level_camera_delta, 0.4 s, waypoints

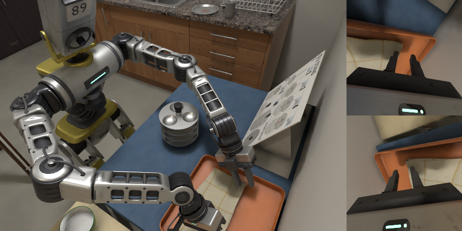R 70 685 204, 42 86 -30, -72 52 46, 31. L 183 682 372, 33 83 -44, 78 -50 -37, 32. Base. Camera 1569, -5 70 71, 100 7 0

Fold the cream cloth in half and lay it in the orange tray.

R488425507504500506509 L488426508504502506507 B500500500
